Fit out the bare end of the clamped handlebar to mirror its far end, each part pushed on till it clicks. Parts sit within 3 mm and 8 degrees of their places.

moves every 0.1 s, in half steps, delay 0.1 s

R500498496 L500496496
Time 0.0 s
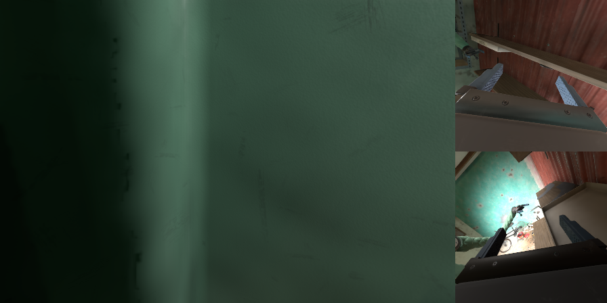C517 R628468425413507548547533582110e673552308 L458507479593507536464497593110e392544340

B499502499
L502496497 B496506498
R499496497 B492512495
B488519492
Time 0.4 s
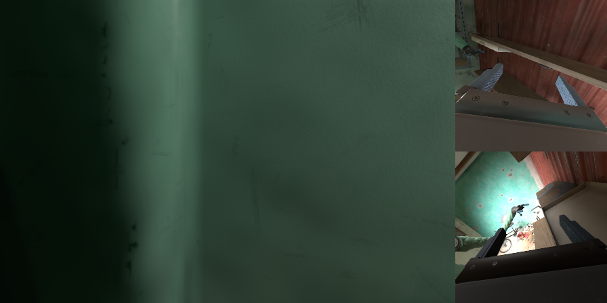C517 R626469424413507549548533581110e670552306 L458507479593507536464498593110e390544341

B484525490
B480531488
B477536486
B474540485
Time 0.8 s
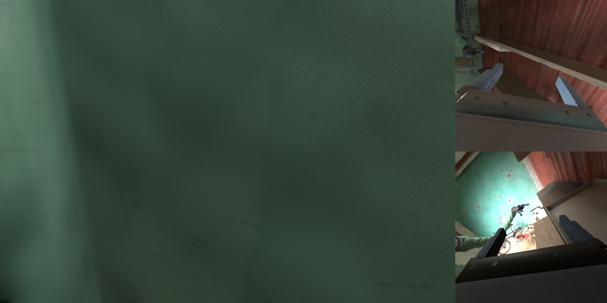C517 R616468419415507552551533580110e656552300 L449507480594507532468498595110e377544344

B472544483
B469549481
B469549481
B467551480
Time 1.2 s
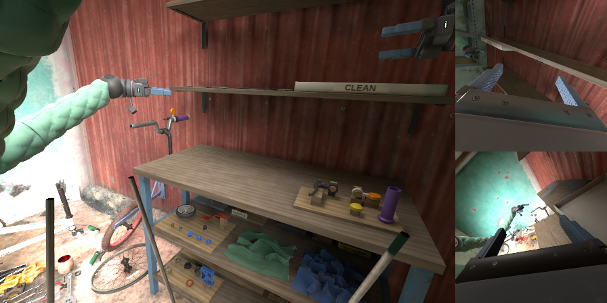C517 R600468412418507556555533577110e634552291 L437507483596507527473498596110e358544351

B466553479
B466554479
B467553480
B468551481
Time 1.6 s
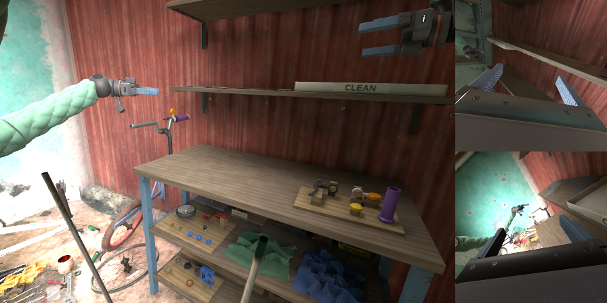C517 R584468406421507561559533573110e615552285 L426507485597507522478498598110e342544357

B469550481
B471546482
B473542483
B475540485
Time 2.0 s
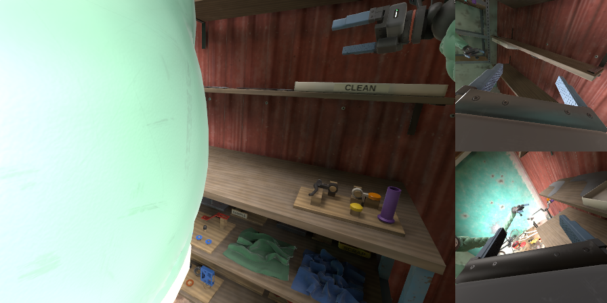C517 R566468401425507566564533569110e585552276 L413507490599507515485498599110e318544369

B479533487
B481529489
B485523491
B489516493
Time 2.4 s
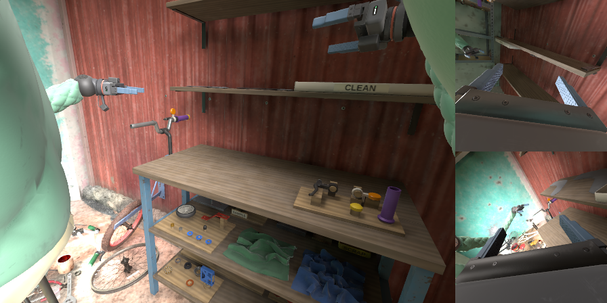C517 R555468398427507568566533567110e570552273 L405507493599507512488498599110e307544375

B493510496
B498504499
hold
hold
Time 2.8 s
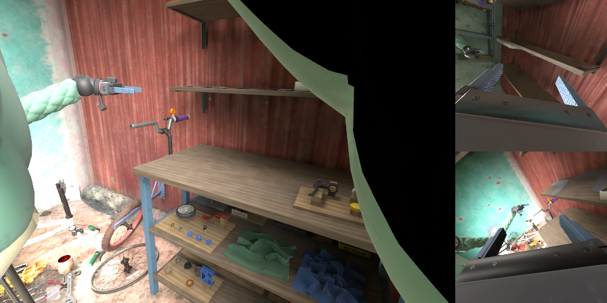C517 R553468398428507569567533567110e567552273 L404507493599507511489498599110e304544376

hold
hold
L500496496
L509498494502502501500
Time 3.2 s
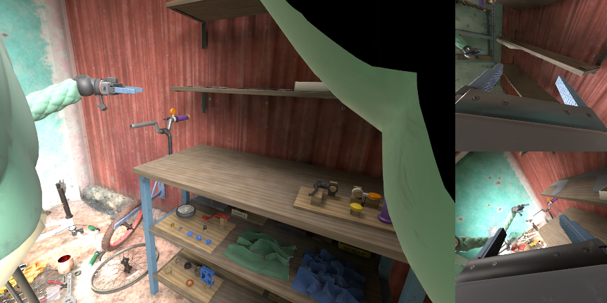C517 R553468398428507569567533567110e567552273 L404507493599507511489498599110e304544376

L524502489505504503500
L539506482510508504500
L559510473516512505500
L575514467519514507500
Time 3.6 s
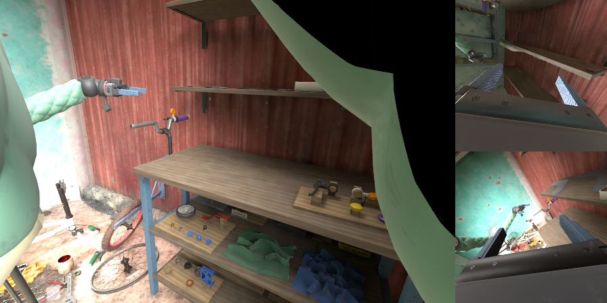C517 R553468398428507569567533567110e567552273 L410509491599509507493493599110e306544377

L585520461521516508500
L592520458522518509500
L593522456524518510500
R500498496 L594522455524518510500
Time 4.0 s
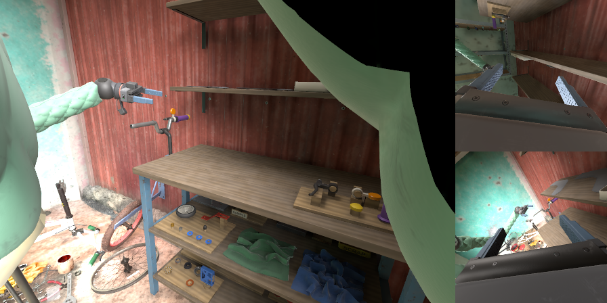C517 R553468398428507569567533567110e567552273 L432515482599516496508474596110e312546384

L591522455522518509500
L593522456524518510500
L590522457524518510500
L588522456524518510488
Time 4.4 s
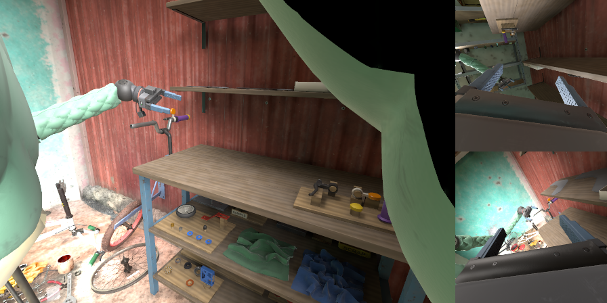C517 R553468398428507569567533567110e567552273 L452520473596525486523459588110e319546391

L590524454524518510500
L588524456524516510500
L588526456526516511500
L588528456526518511500
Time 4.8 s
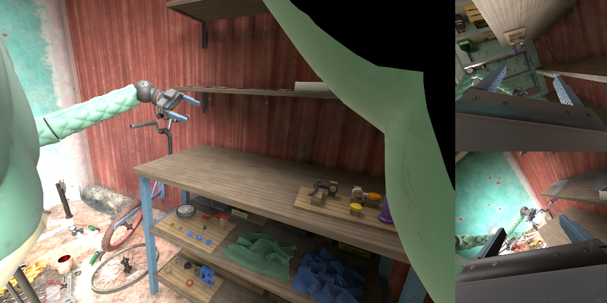C517 R553468398428507569567533567110e567552273 L472527464591535479538446575098e328545399

L586528459526516511500
L589528459525516513500
L585526458525516513500
L584528460526516511500
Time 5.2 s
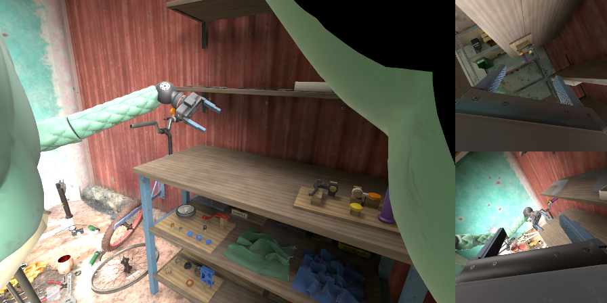C517 R553468398428507569567533567110e567552273 L489533457585546476550438561098e337545406

L584528460526516511500
L586528459527516514500
L586526459527516514500
L585526461525514513500
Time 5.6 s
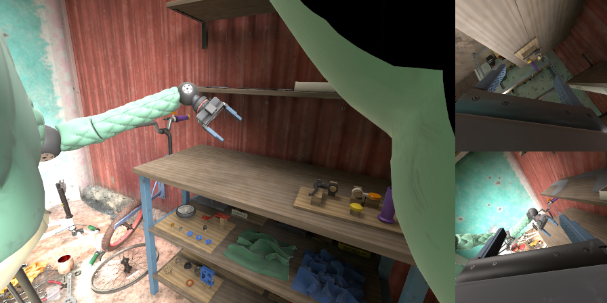C517 R553468398428507569567533567110e567552273 L510541448576560476564434538098e356546414

L588526461527514514500
L585524461527514514500
L588522461525514516500
L584522463525514516500
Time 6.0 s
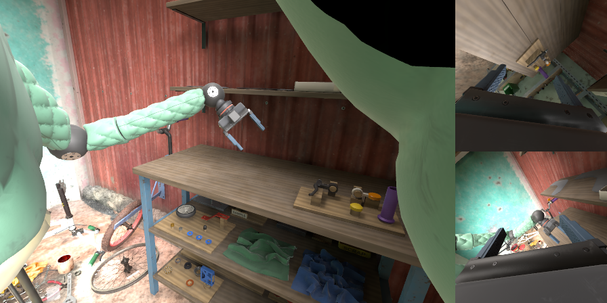C517 R553468398428507569567533567110e567552273 L529547440567572481575436518098e376545419

L584522463527512514500
L585522461527512514500
L584520460527512517500
L581518461527510517500
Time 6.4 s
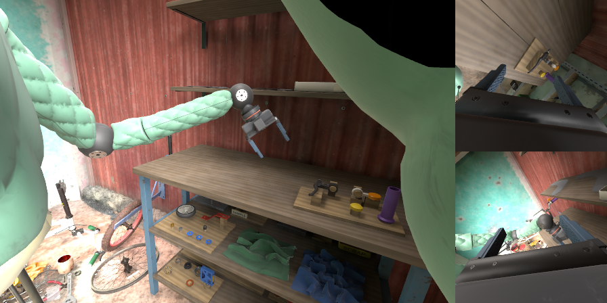C517 R554468398428507569567533567110e567552273 L548553432556582491583444498098e397543422

L580518462528510515500
L580516462528510515500
L580516462529510518500
L578514461529510518500
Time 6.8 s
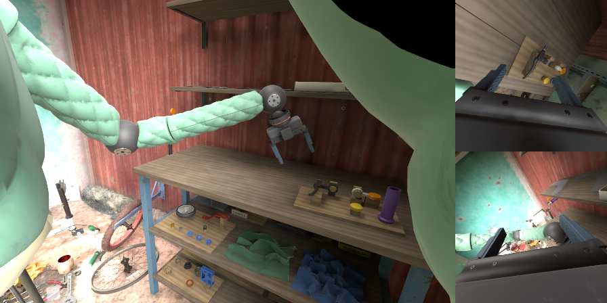C517 R554468398428507569567533567110e567552273 L566557424545589505588457481098e419540421

L574512464530510516500
L574510464530510516500e604466484
L573508463530510516500e606462481
L573504463530510516500e607462472
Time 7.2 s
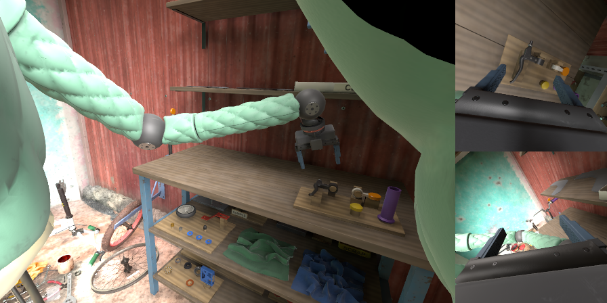C517 R554468397428507569567533567110e567552273 L583560416534591522590474466098e440533418

L573504463530510516500e607462465
L567500464527508514500e599462462
L556496467523506512500
L545494474520506510500
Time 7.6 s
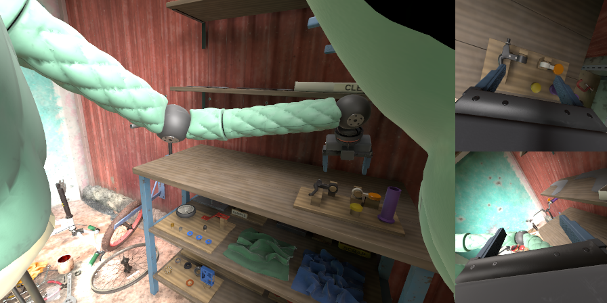C517 R554468397428507569567533567110e567552273 L597562409527589537590491457098e456527413

R494496501 L530496481514504508500
L518494490507502504500
L506496494
L502498497502502501500
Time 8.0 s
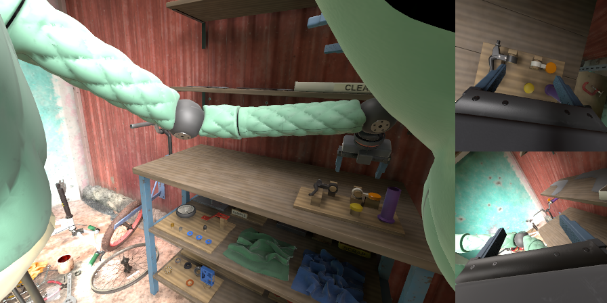C517 R554468397428507569567533567110e567552273 L603561406523587544589499455098e467522408

hold
hold
hold
hold
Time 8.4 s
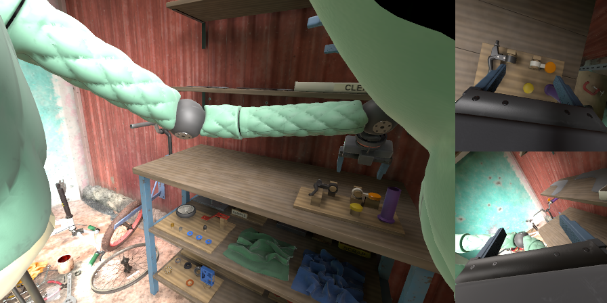C517 R554468397428507569567533567110e567552273 L604562406523586545589500454098e467522407

hold
L496496500
hold
Le509522475
L498496499e508538460
Le509536463
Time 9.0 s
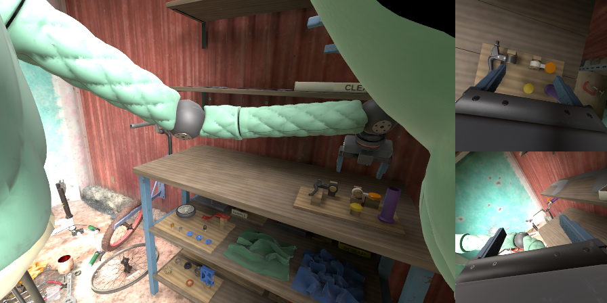C517 R554468397428507569567533567110e567552273 L604561406523587544589500454098e467526404

hold
hold
hold
hold
